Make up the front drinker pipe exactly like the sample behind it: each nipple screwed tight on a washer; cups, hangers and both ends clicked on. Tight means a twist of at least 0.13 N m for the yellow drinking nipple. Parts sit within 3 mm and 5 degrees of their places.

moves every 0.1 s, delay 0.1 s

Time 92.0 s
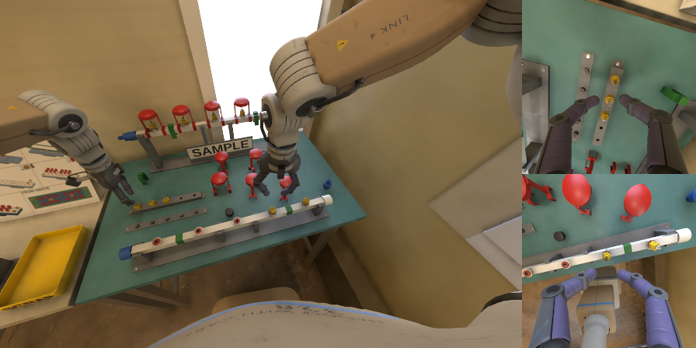C549 R508598319500600500600500508013t500480643i500509642e552496299 L387623335500600500438501578028t500523646i500478646e388534284

Rt500495503i500515505 L496512501500491500500
Rt500494503i500515505 L499510499500497500500
L501505498
L502501498
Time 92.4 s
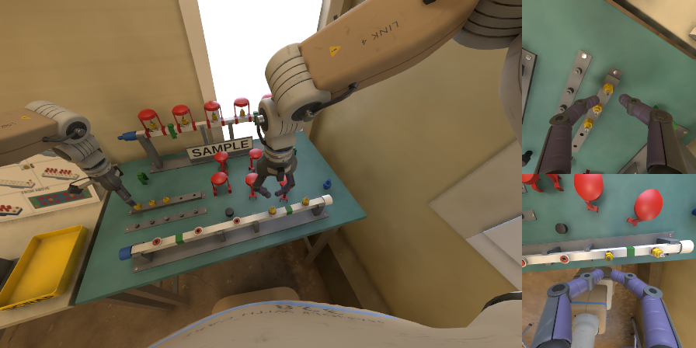C549 R507598319500600500599500514022t500479645i500517645e551496299 L385628335500600499429501570028t500523646i500478646e389538285

L502499498
hold
R501499499
hold
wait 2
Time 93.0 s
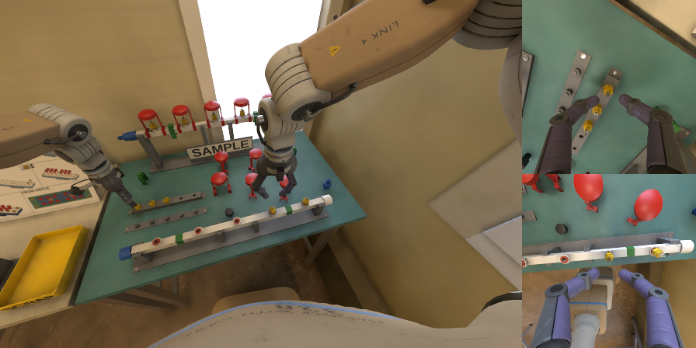C549 R507598319500600500599500514028t500477646i500522646e551496299 L385629335500600500429501571028t500523646i500478646e389538285

hold
L502497497
hold
L502498498
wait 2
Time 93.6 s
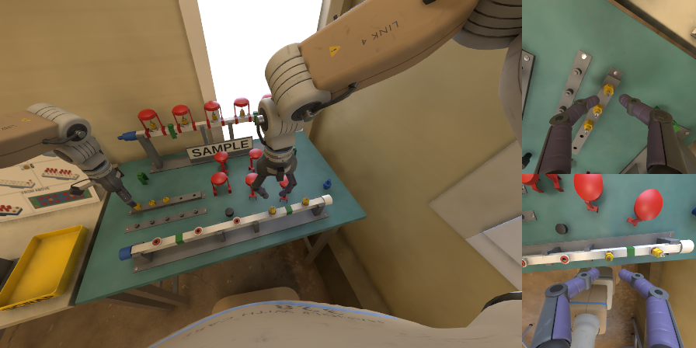C549 R507598319500600500599500514028t500477646i500522646e551496299 L385628335500600500429500570028t500523646i500478646e389538285

L502506498
L502515497
L502519497
L501518498
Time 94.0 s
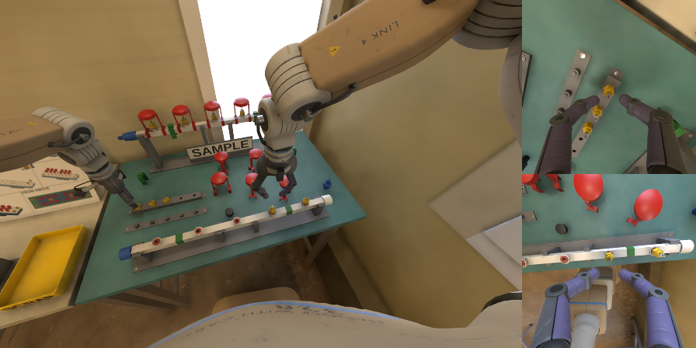C549 R507598319500600500599500514028t500477646i500522646e551496299 L385633335500600499429501571028t500523646i500478646e390542285

L501512498
L502506498
hold
hold
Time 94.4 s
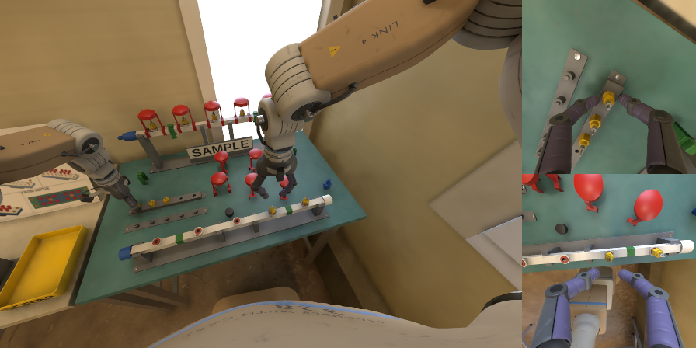C549 R507598319500600500599500514028t500477646i500522646e551496299 L385638335500600499429501571028t500523646i500478646e392544286

hold
R501502499500491500500 L501498498500501500500t500494500i500505500
R501507499500481500500e498508505 L501498497
R502512499500470500500e498512507 Lt500494500
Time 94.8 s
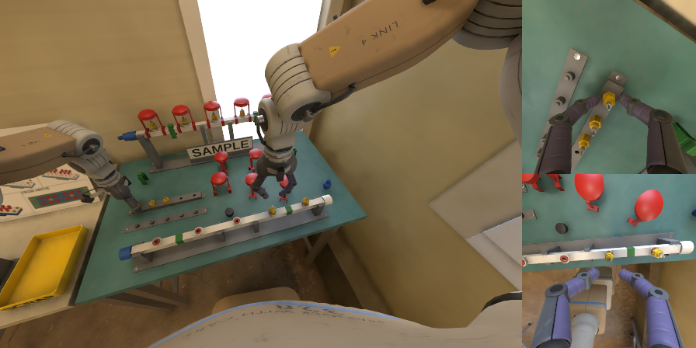C549 R507599319501600500598500522028t500477646i500522646e551497300 L385638335500600499430501571024t500520646i500480647e392545286

R502516499500462501500e499515509 Lt500494500i500499500
R501519498500457501500e498517510 Lt500497499i500504499
R501521498500458500500e497519510 Lt500492497i500511496
R502524499500469500500e495522510 Lt500491496i500515495
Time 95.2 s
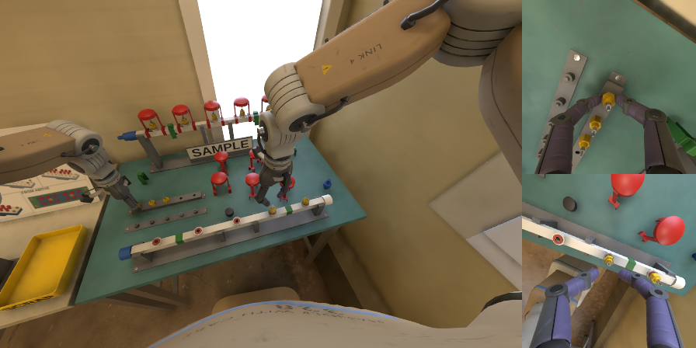C549 R507607319500600500572500570028t500477646i500522646e550504304 L385638335500600499430501571020t500517647i500481647e391544286

R502526499500483500500e497525511 Lt500489495i500517494
R502522499e498522510 Lt500487495i500519493
R501515498501498501500 L502497497t500487494
R501507498 L502489496500499500500i500514494
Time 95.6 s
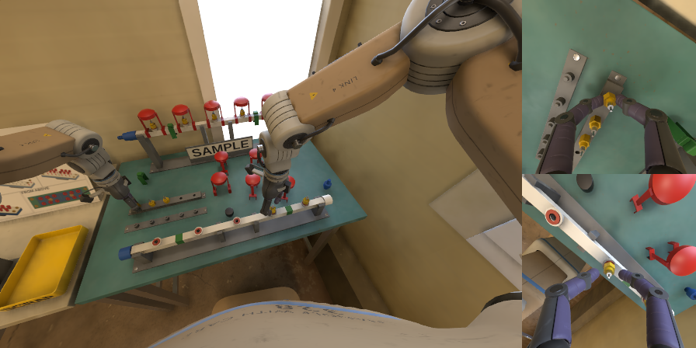C549 R507616319500600499555500584028t500477646i500522646e550511307 L385638335500600500430501571013t500516646i500486645e391544285

R501503498 L502481496500498500500t500490496i500512496
L505476493500492501500t500493497i500509496
L511475489500484500500i500510496
L519477481500471500500e482485487
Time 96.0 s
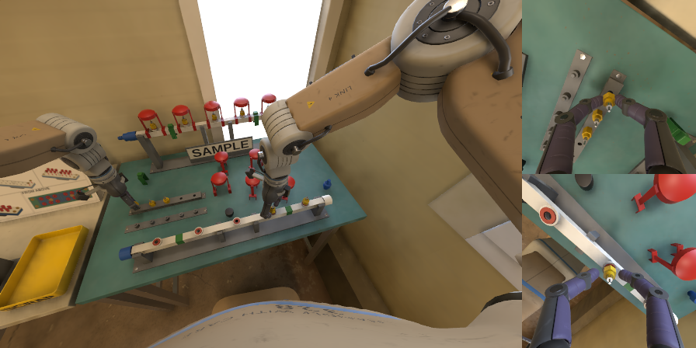C549 R507619319500600500554500584028t500477646i500522646e549512307 L386631334500600500424500565013t500515645i500486645e386539283

L526479475500460500500t500492497i500511496e482483486
R502499499 L530480471500454500500t500491497i500513495e486482486
L532480470500451500500t500489496i500515494e489480489
L531481470499451499500i500516493e494481492
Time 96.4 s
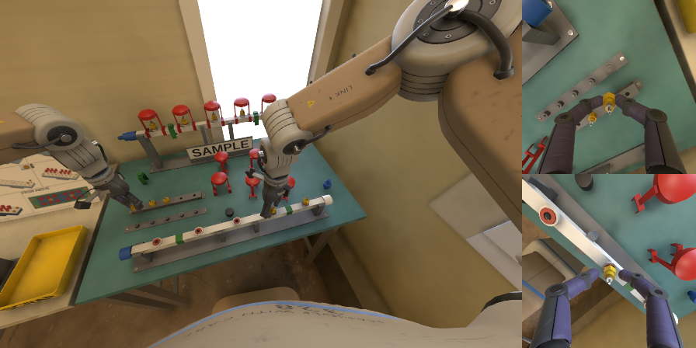C549 R507619319500600500554500584028t500477646i500522646e549513308 L396623324499600501401499514013t500515646i500486645e379531276

L531481470499450499500t500488495i500517493e497482494
L531480471499451499500e500481496
L532480469499450499500e503482498
L532480470499450499500e504482499
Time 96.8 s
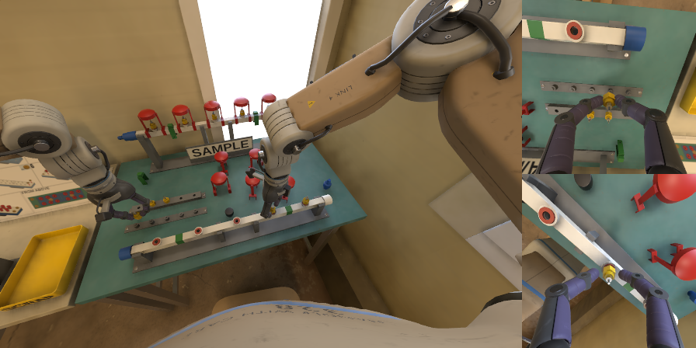C549 R507618319500600500554500584028t500477646i500522646e549512308 L407616313499600501411500454012t500515645i500486645e377525274

L531481471499451499500e504486500
L531482472499452499500e508483502
L527487474499458499500e510484503
L520497481499470499500
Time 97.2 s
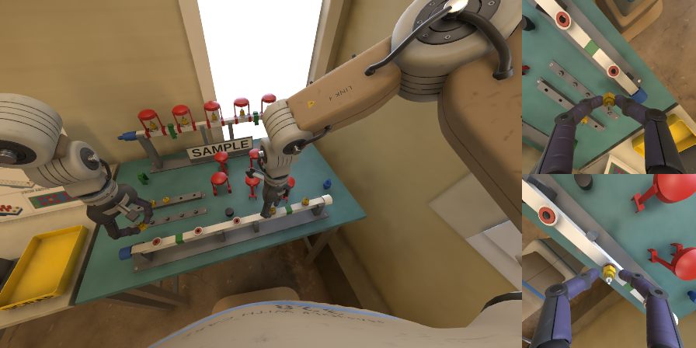C549 R507619319500600500554500584028t500477646i500522646e549512308 L419609301500600501461501408012t500515645i500486645e379518273

L511508490499483500500
L505510496
L502506498
L501501499500500499500
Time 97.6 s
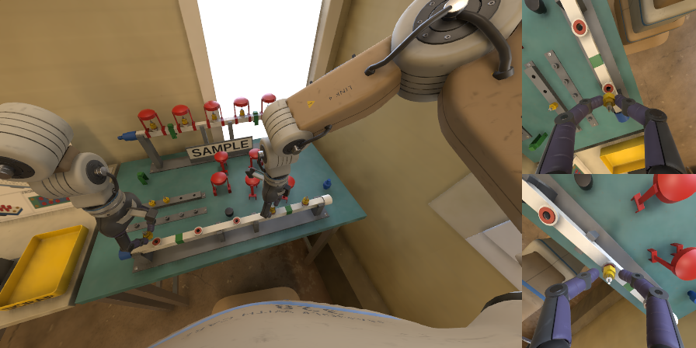C549 R507618319500600500554500584028t500477646i500522646e549512308 L424610296500600500490500401012t500515645i500486645e381517276

hold
hold
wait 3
L501499500
hold
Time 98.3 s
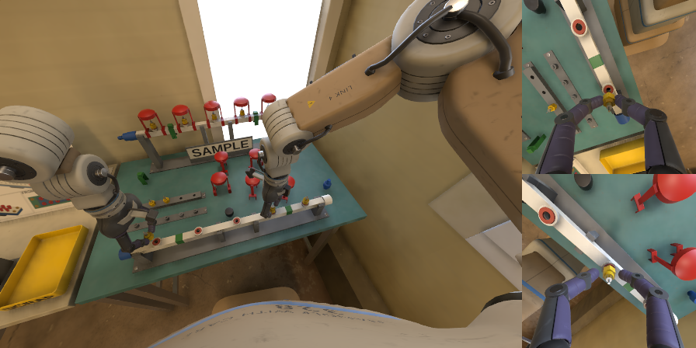C549 R507618319500600500554500584028t500477646i500522646e549512308 L424611296501600500490500401012t500515645i500486645e381518275

hold
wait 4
L501500499
L501502499
L502504499
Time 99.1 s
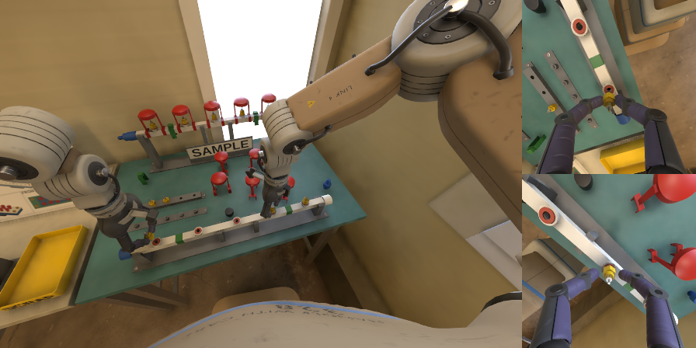C549 R507618319500600500554500584028t500477646i500522646e549512308 L424612297501600500490500401012t500515645i500486645e381518275

L502505499
L501505499
L501504499
L501504499
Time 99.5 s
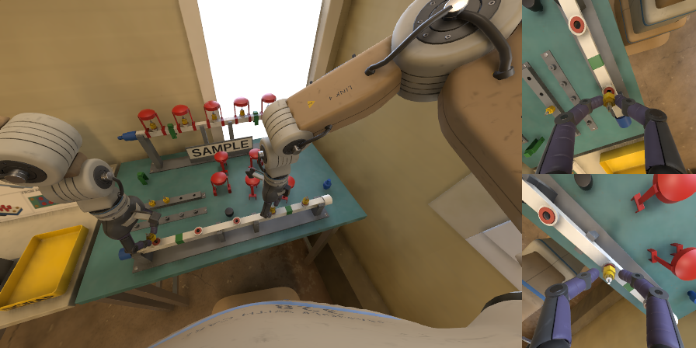C549 R507618319500600500554500584028t500477646i500522646e549512308 L424614297501600500490500401012t500515645i500486645e381520276

L501504499t500489496i500518492
L501504499
L502503499
L502503499
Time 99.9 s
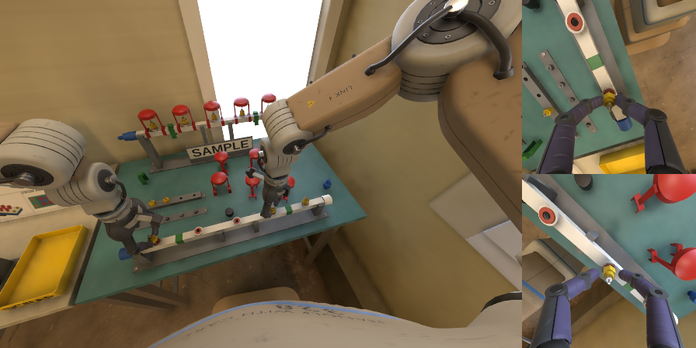C549 R507618319500600500554500584028t500477646i500522646e549512308 L424617297501600500490500401012t500515646i500486645e381521277

L501504499
L501504499
hold
hold
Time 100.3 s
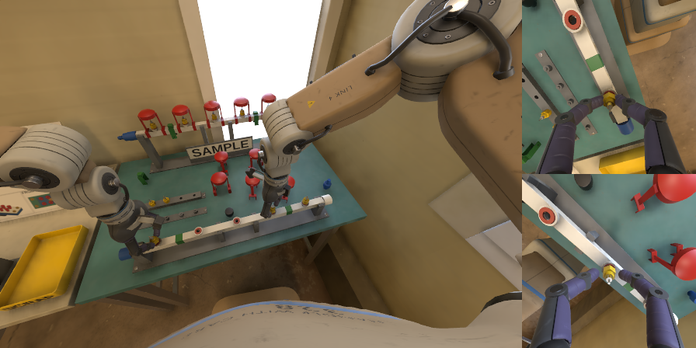C549 R507618319500600500554500584028t500477646i500522646e549512308 L424619297501600500490500401012t500515646i500486645e381523277

hold
R501499499500503500500t500505500i500496500 L501498499501524500500
R500499499500506500500 L502498498501549500500e503496501
R500499499500508500500t500505500i500496500 L501499498500561501500
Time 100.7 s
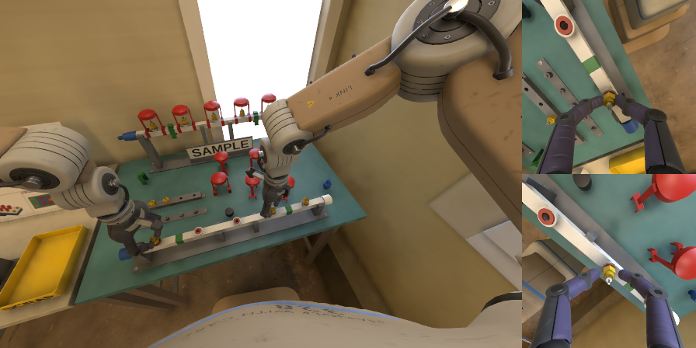C549 R507618319500600500556500583024t500480646i500521646e549512308 L424619297501600500468500405012t500515646i500486645e381523277

R501499499500512500500t500505500i500496500 L501499499500561501500
R502499499500529500500t500505500i500496500 L501498499500560500500e503496501
R501499499500546500500t500505500i500496500 L501498498500560500500
R501499499500557500500t500502499i500497499 L500499498500562500500
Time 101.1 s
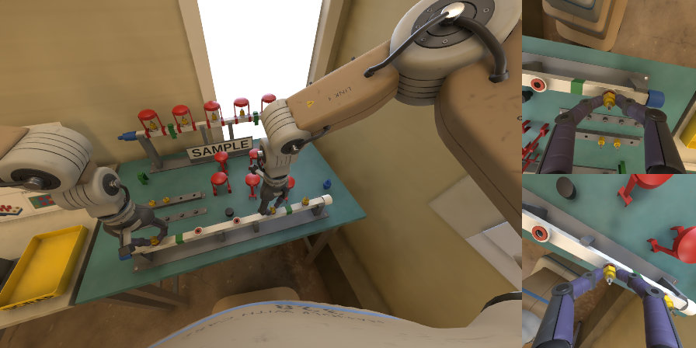C549 R507619319500600500579500561016t500485646i500517647e550514308 L424619296500600500407500464012t500515646i500486645e382521278

R502499500500559500500t500506497i500490496 L500499499500562500500e504495501
R502499499500559500500t500511495i500483493 L500498499500562500500
R502499499500559500500t500513494i500482492 L500498499500562500500
R501499499500559499500t500514494 L500499499500562500500
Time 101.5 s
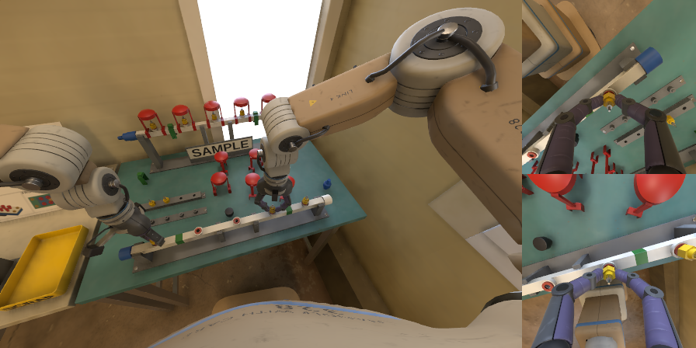C549 R507619319500600499596500473013t500485646i500515646e553520311 L424619296500600500418501557012t500515646i500486645e383519278

R501498499500560499500i500483493 L500499499500562500500e505496502
R501498499501559500500 L501499499500561500500e500501501
R502499499501559500500 L501498500501561500500
R501499499500560500500e502509502 L501499500501563500500
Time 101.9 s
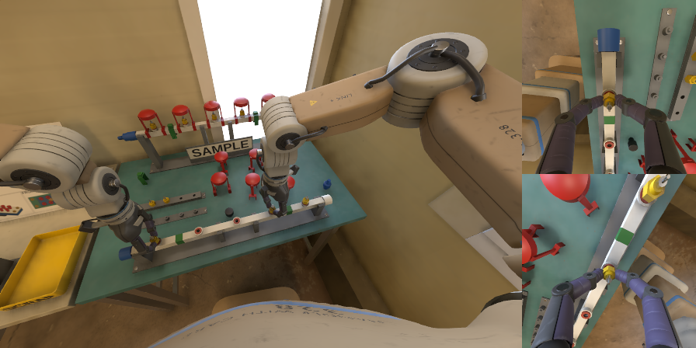C549 R507619319500600500553500415013t500485646i500515646e555524312 L424619296500600499481501598012t500515646i500486645e384518278

R501498498500559500500e499501500 L501499500501562501500
R501498498500558500500 L501498500500561501500
R501498498500558500500e500499500 L501498500500560500500
R501499498500560500500e499499500 L501499500500562500500e497506500
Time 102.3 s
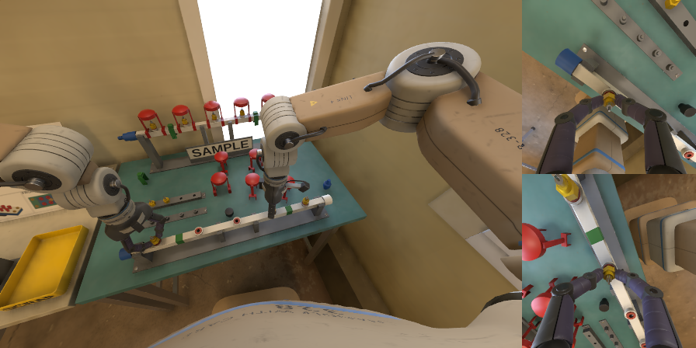C549 R507619319500600500461500408013t500485646i500515646e555526312 L424619297500600500572500569012t500515646i500486645e384517278

R501498498500558500500e498497499 L501498499500561500500
R501498498500559500500 L502498499500562500500
R501498498500559500500e499501500 L502499499500562500500
R501499499500559501500e500500500 L502499500500562500500
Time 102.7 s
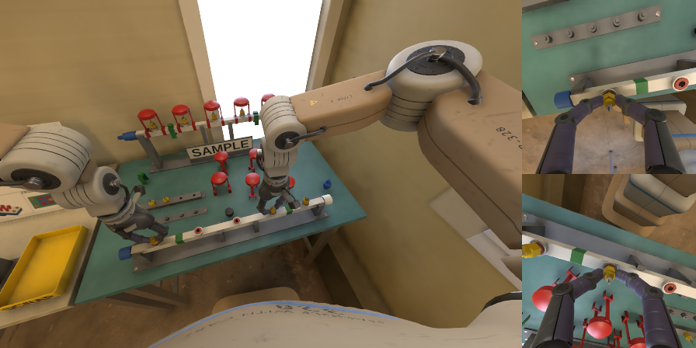C549 R507618319500600500409501458013t500485646i500515646e555526312 L424619297500600500600500499012t500515646i500486645e384518278

R501499499500558501500e498498499 L502498500500561500500
R501498498500560500500 L502498499500562500500
R501498498500560500500e499501500 L502499499500558500500
R500499499500559500500e498502500 L502499499500537500500
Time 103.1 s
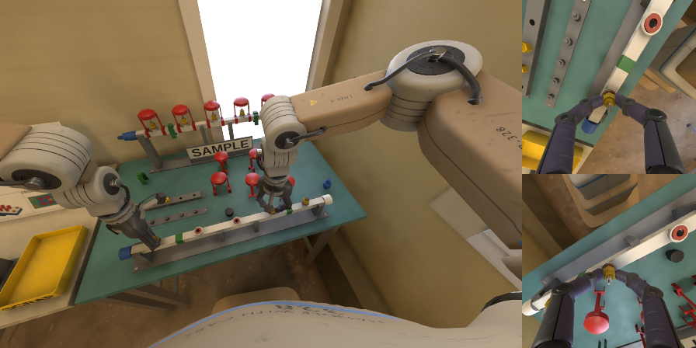C549 R507618319501600500408500540013t500485646i500515646e555526312 L424619297500600500563500423012t500515646i500486645e385516278

R500498499500554500500
R500498498500536501500 L501498499500503500500
hold
hold
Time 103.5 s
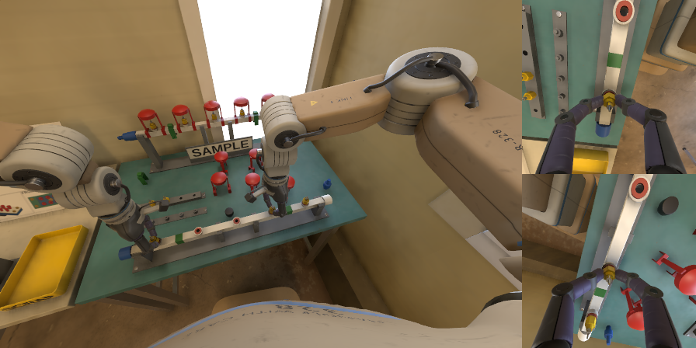C549 R507619319500600500450500586013t500486646i500515646e556528313 L424619297500600500544500410012t500515646i500486645e385516278

R501498499500500500500
Rt500510496i500487495 Lt500491497i500514494
Rt500503499i500495499 L502499499t500497499i500505498
R500498499501498500500t500499500i500501500 L502499499501499500500t500501500i500499500
R500499499501496500500t500497500i500503500 L501498499501497500500t500503500i500497500
R501499499500491500500t500496500i500504500 L501498498500491500500t500504500i500497500
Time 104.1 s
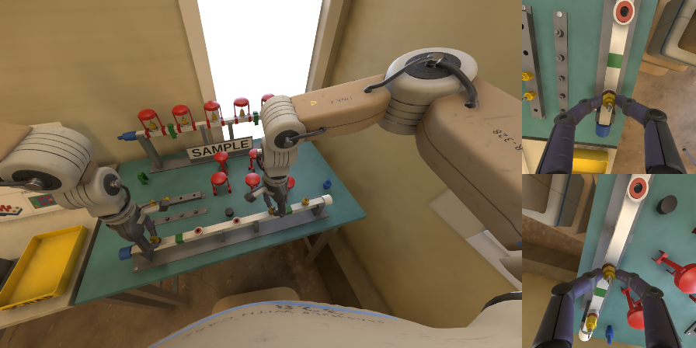C549 R507619319500600500448500585017t500483646i500517646e555528313 L424619297500600501546501411016t500517646i500484646e385516278

R502499499500473500500e499493499 L501499498500472500500
R502499500500452500500t500497500 L500499499500452500500i500498500
R501498499500442500500t500498500 L500499498500441500500t500502500
R501498499500440500500i500501500e496488497 L500499498500440500500i500498501e498504500
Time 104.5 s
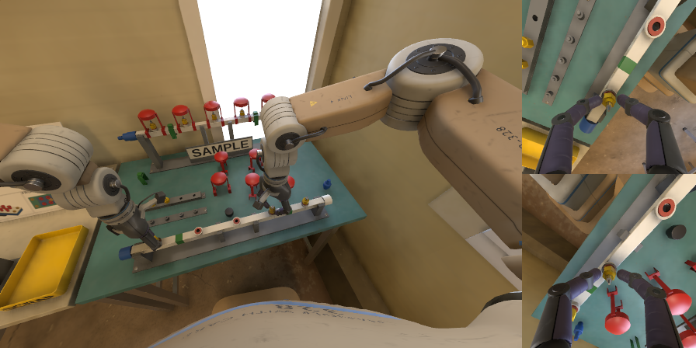C549 R507619319500600500415500552023t500480646i500520647e555526312 L424619297500600500581500442021t500520646i500482646e385517278

R502499499500440500500t500499500i500501500 L500499499500440500500
R502499499500438500500 L501498499500438500500
R501499499500440500500e494488496 L502498499500439500500i500499500
R501499499500439500500 L501498499500439500500i500499500
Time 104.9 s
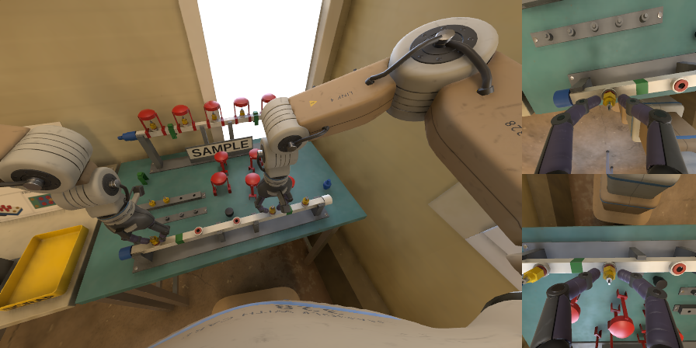C549 R507619319500600500405500468025t500479646i500520647e554521311 L424619297500600500597500525024t500521646i500480646e383519278

R501498499500439500500 L501499499500439500500e501503501
R502499499500439500500 L501499499500439500500
R502499499500439500500e492489494 L501498499500439501500
R501498499500440500500e493493496 L501498498500440501500
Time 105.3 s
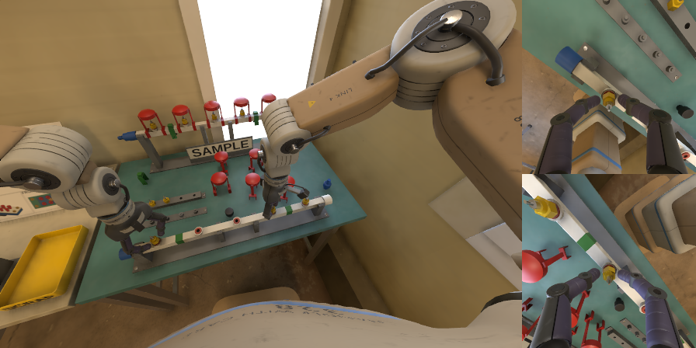C549 R507619319500600500463500407025t500479646i500521647e551516309 L424619297500600500543500590025t500521646i500479646e383520278

R501498499500439500500 L501499499500439500500
R501499499500439500500e499503501 L501499499500439500500
R501499499500440500500 L501499499500440500500
R501499499500440500500e500502500 L502498499500440500500e500503501
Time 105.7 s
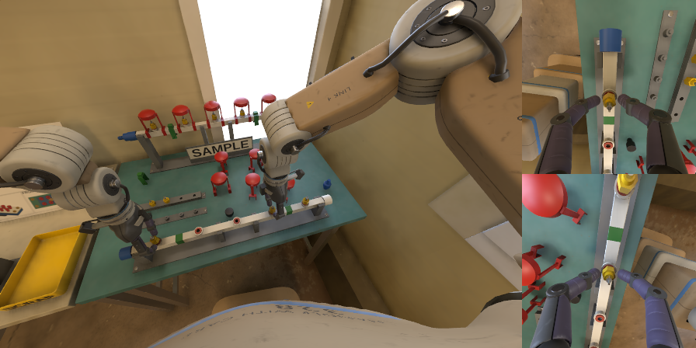C549 R507619319500600500557500418025t500479646i500521647e549513308 L424619297500600500449500586025t500521646i500479646e382523278

R502499499500440500500e500503501 L501498499500440500500
R502499499500438500500 L501498499500438500500
R501498499500439500500e500500500 L501499499500439500500
R500499498500440500500 L501499499500440500500
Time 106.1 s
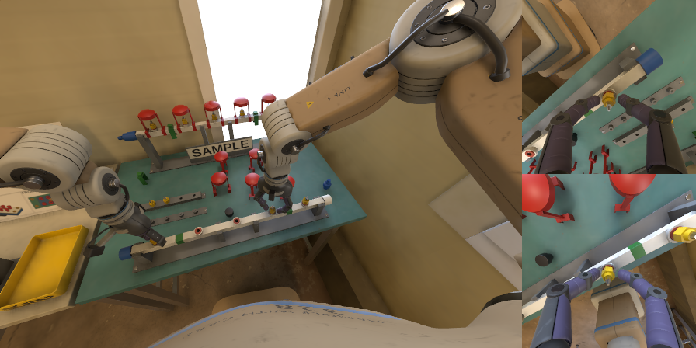C549 R507619320500600500598500480025t500479646i500521647e549513308 L424619297500600500404500527025t500521646i500479646e381524277

R501499499500439500500e501502501 L501498499500439500500
R502499499500439500500e502504502 L501498499500439500500
R502499499499439501500 L502499499500439500500
R501499499499443500500e500502501 L502499499500442500500e501502501
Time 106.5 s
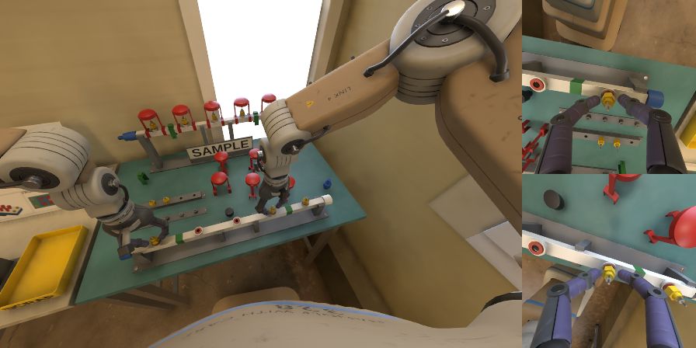C549 R507619319500600500571500571025t500479646i500521647e549513308 L424619297500600500424500435025t500521646i500479646e380526277

R501498499500464500500 L501499499500464500500
L501498499500486500500
hold
R501499499500500500500
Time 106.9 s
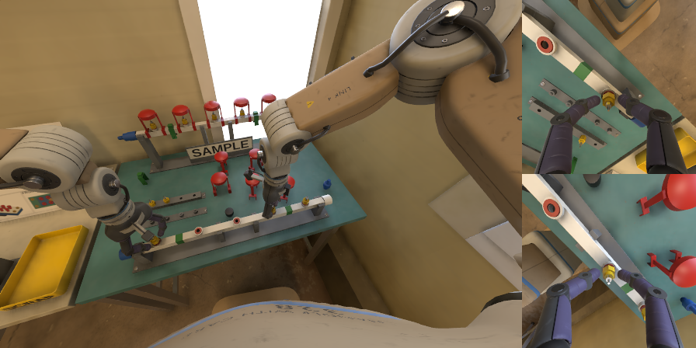C549 R507619319500600500545500589025t500479646i500521647e549514308 L424619297500600500449500414025t500521646i500479646e380526277

hold
Rt500505500i500495500 Lt500495500i500504500
hold
R501499499500501500500t500505500i500495500 L501499499500501500500t500495500i500504500
R501499499500504500500t500505500i500495500 L501499499500504500500t500495500i500505500
R501499499500511500500t500501500i500495500 L501499499500511500500t500495500
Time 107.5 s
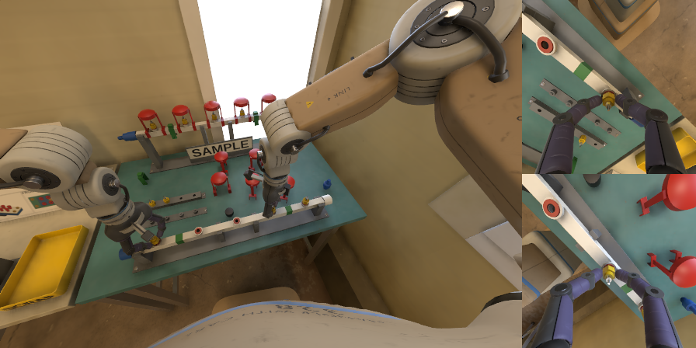C549 R507619319501600500546500589016t500483646i500516647e549514308 L424619297501600500448500414017t500516646i500483646e380526277

R501499499501529500500t500505498i500493497 L501498499500529500500t500497499i500505499
R501499499501548500500t500513494i500481491 L501499499500548500500t500489495i500516493
R501499499500558501500t500520490i500471484 L501499499500558501500t500482490i500527486e502497502
R501498499500561501500t500521489i500470483 L501498499500561501500t500479489i500530483
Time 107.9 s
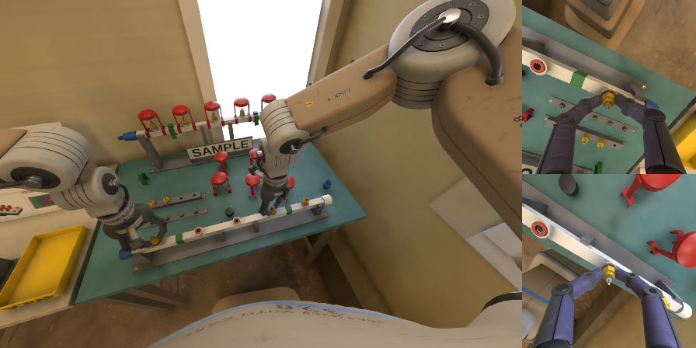C549 R507619319500600500583500556013t500485646i500514646e552517310 L424619297501600500414500449013t500514646i500485646e380526277

R502498499500561500500t500521490i500470484 L502498499500561500500t500479490i500530484e504495502
R501498499500560500500 L502499499500560500500
R501499499500560500500 L501498499501560500500
R501499499500561500500 L501498499501561500500e503496501
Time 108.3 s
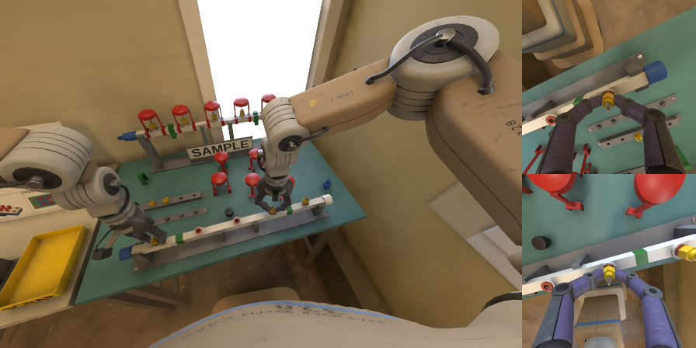C549 R507619319500600500599500484012t500486645i500514646e554521311 L424619296500600499403500523011t500514645i500485646e381524278

R501498499500560499500 L501498499500560500500
R501498499500561499500 L501498499500561500500
R501499499501560500500e499503500 L501498499500560500500e503495501
R501499499501561500500 L501499499500561500500
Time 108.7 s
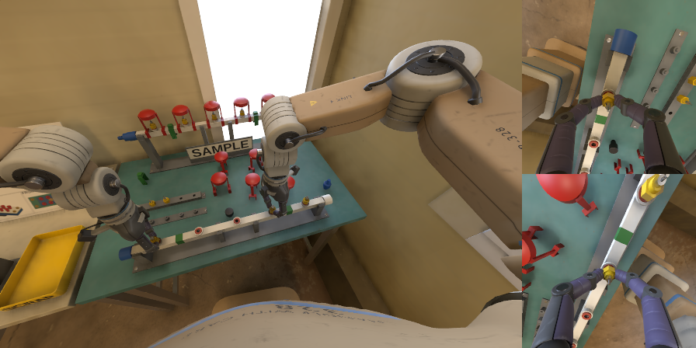C549 R507619319500600500542500409012t500486645i500514646e555527312 L424619297500600500464500593011t500513645i500485646e382522277

R502498498500562500500e498497499 L501498498500562500500
R502498499500561500500 L501498498500561500500
R502498499500560500500e500499500 L501498499501560500500
R502499499500561500500e499502500 L501499499501561500500
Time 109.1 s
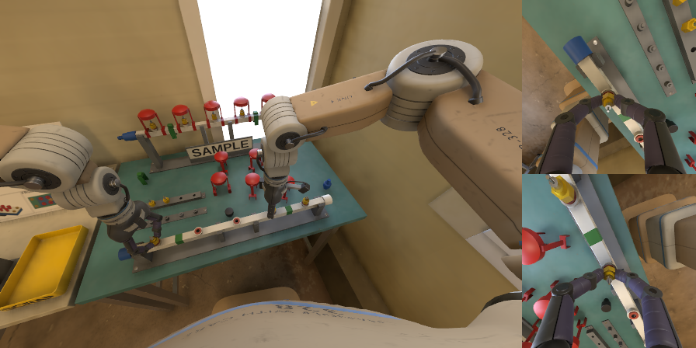C549 R507619319500600500457500410012t500486645i500514646e555526312 L424619296500600500549500587011t500514646i500485646e383521278

R501498499500561500500e500498500 L500498499500561501500
R501498499500562500500e499501500 L500499498500561501500
R502498499500561500500e500499500 L501498499500560500500
R502499499500561500500e500500500 L501498499500561500500
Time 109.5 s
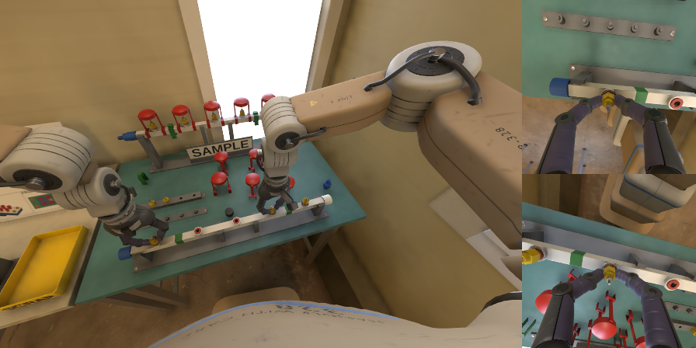C549 R507619319500600500403500475012t500486645i500514646e555526312 L424619296500600500598500520011t500514646i500485646e384519278

R502499499500561500500e498497499 L500498499500561500500
R502498499500561500500 L501499498500561500500
R502498499500561500500e499501500 L501498499500561500500e504494501
R501499499500558500500 L501498499500558500500
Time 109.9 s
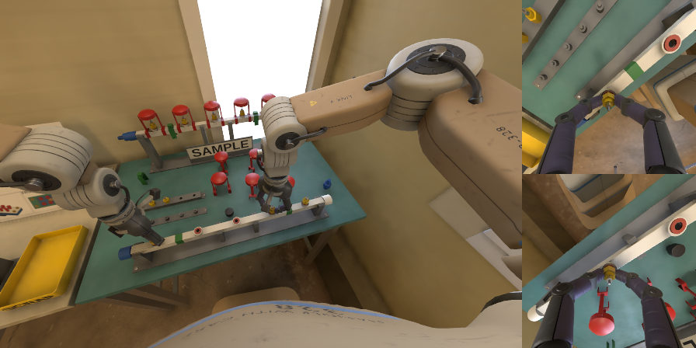C549 R507619319500600500418500558012t500486645i500514646e555526313 L424619296500600500578500438011t500514646i500485646e385517278

R501498499500537500500 L501498499500537500500
hold
hold
L501498499500500500500
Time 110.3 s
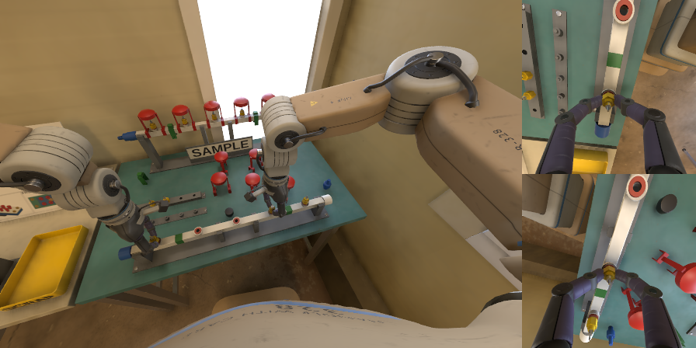C549 R507619319500600500450500587012t500486645i500514646e556528313 L424619296500600500544500410011t500514646i500485646e385516278

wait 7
Rt500510496i500484493 Lt500489496i500516494
Rt500501500i500499500 L501499499500499500500t500501500i500501500
R502498499500497500500t500498500i500502500 L501499499500497500500t500502500i500498500
R502498499500491500500t500496500i500504500 L501498499500491500500t500504500i500496500
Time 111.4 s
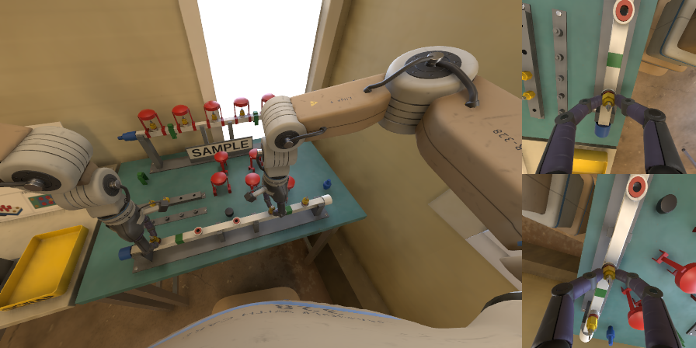C549 R507619319500600500449500586015t500484646i500516647e556527313 L424619297500600500546500411015t500516646i500484646e385516278

R501498499500472500500t500496499i500504499e496492498 L501498499500472500500t500504500i500496500
R501498499500452500500i500503500 L501498499500452500500
R501499499500441500500t500498500 L501499499500441500500t500503500
R501499499500439500500i500502500 L501499499500439501500i500499500e499502501
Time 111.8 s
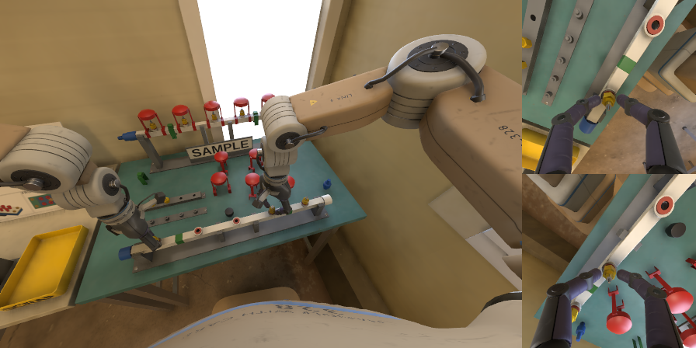C549 R507619320500600500416500554022t500480645i500519646e555525312 L424619297501600500581499442022t500520646i500480646e384517278

R501499499500439501500t500499501i500501500e495487496 L501499499500439501500i500499500
R501499499500439501500 L501498499500439501500
R501498498500438500500t500499500 L501498499500438500500
R501498499500439500500 L501498499500439500500
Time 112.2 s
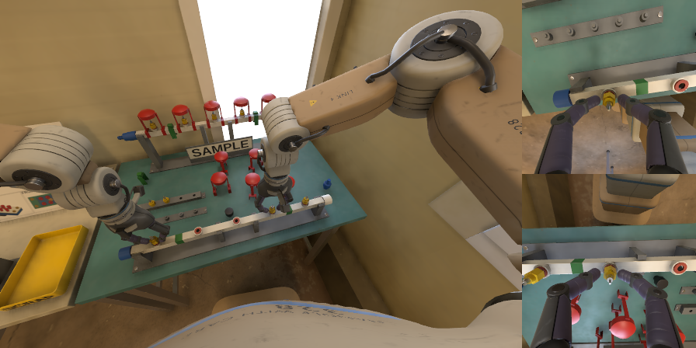C549 R507619320500600500408500460025t500479646i500521646e552518310 L424619297500600500594500535025t500521646i500479647e383519278

R501499499500439500500e492488495 L501499499500439500500e499504500
R501499499500440500500 L501499499500440501500
R501498499500440500500 L501499499500439501500
R502498499500439500500e497497498 L501499499500438500500
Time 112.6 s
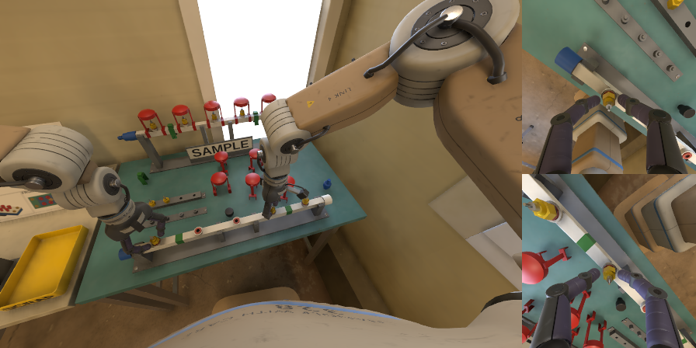C549 R507619319500600500463500407025t500479646i500521646e550515309 L424619297500600499543501590025t500521646i500479647e383521278

R501499499500440500500e500502501 L501498499501440500500
R501499499500440500500 L501498499500440500500
R501499499500440500500e500501500 L502498499500440500500e501502502
R501499499500438500500 L501499499500438500500
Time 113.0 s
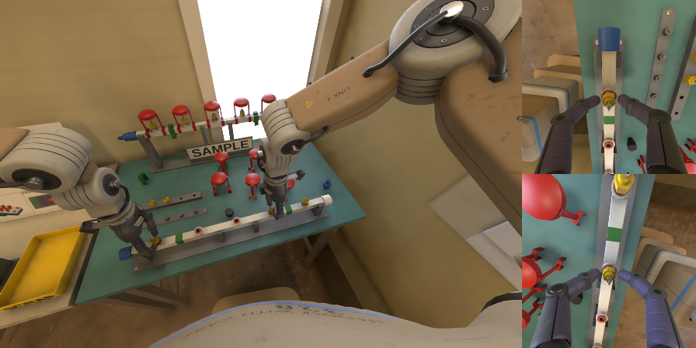C549 R507619320500600500555500416025t500479646i500521646e549513308 L424619297500600500450500586025t500521646i500479647e381523278

R501499499500438501500e501502501 L501499499500438500500
R501498499500440500500e501502501 L501498499500440500500
R502499499500440500500e500503501 L501498499500440500500
R501499499500438500500e500503501 L501499499499439500500
